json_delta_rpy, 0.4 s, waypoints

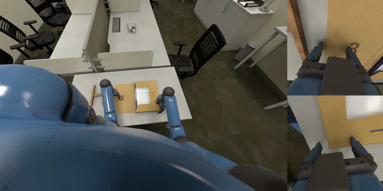R 413 5 41, -12 14 -98, 90 43 -5, 94. L 371 408 14, 1 -3 -100, 38 -92 3, 77. Base. Camera 89 22 808, 44 16 -88, 34 -94 0

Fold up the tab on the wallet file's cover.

{"right": {"position": {"x": -2.0, "y": 0.9, "z": -4.5}, "rotation": {"roll": 0.2, "pitch": 1.2, "yaw": 0.7}}, "left": {"position": {"x": 1.4, "y": -4.7, "z": 0.6}, "rotation": {"roll": 0.0, "pitch": -4.2, "yaw": 0.0}, "grip": 0.81}, "base": {"forward": 0.1, "left": 0.1, "turn_left": 0.0}}
